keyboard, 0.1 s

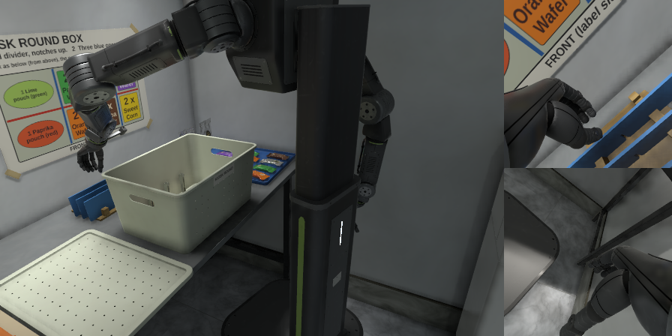R 328 745 1089, 15 98 -15, -70 21 68, 81, tips 13 -10 103, 18 89 104, 3 90 105, -11 90 102, -24 88 86. L -549 463 1073, 0 100 0, 85 0 -53, 16, tips 13 -25 105, 18 -53 105, 3 -53 105, -11 -54 102, -23 -55 92. Base. Camera 1317, -1 41 91, 100 3 0

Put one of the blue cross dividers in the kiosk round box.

L> a1 f10 s3
